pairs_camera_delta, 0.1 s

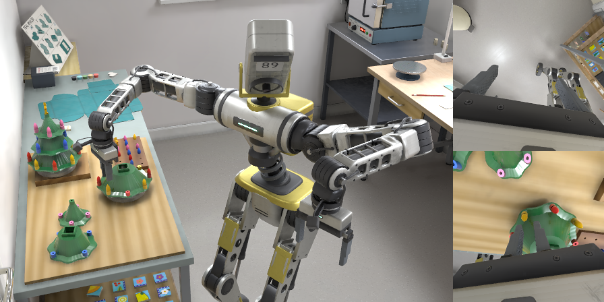R -410 83 1843, 0 86 51, -61 -41 68, 21. L 221 226 1255, 0 86 51, -74 -35 58, 110. Base. Camera 1942, 0 -86 -51

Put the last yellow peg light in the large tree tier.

R: position x=+2 y=-40 z=+24 rotation rx=+0.1 ry=+0.0 rz=-0.1 | L: position x=+0 y=+0 z=+0 | base forward=+0 left=+0 turn_left=+0.0
